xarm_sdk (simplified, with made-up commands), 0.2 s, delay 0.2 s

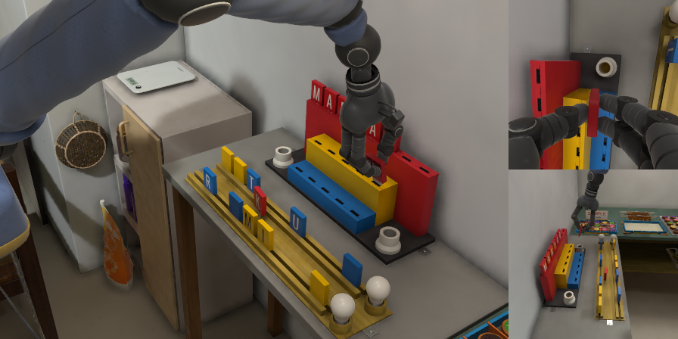R 662 -647 204, 27 -8 -96, -93 25 -28, 7, tips 0 -15 176, 15 15 178, -15 15 178. Camera -241 -1166 841, 61 57 -54, 68 -73 0
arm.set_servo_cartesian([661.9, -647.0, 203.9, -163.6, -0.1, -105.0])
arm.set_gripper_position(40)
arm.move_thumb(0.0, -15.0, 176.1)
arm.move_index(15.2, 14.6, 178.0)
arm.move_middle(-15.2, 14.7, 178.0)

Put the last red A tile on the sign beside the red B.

arm.set_servo_cartesian([743.9, -649.2, 231.3, -161.2, 0.1, -105.0])
arm.set_gripper_position(0)
arm.move_thumb(0.0, -6.6, 172.4)
arm.move_index(15.2, 6.7, 175.2)
arm.move_middle(-15.2, 6.9, 175.1)
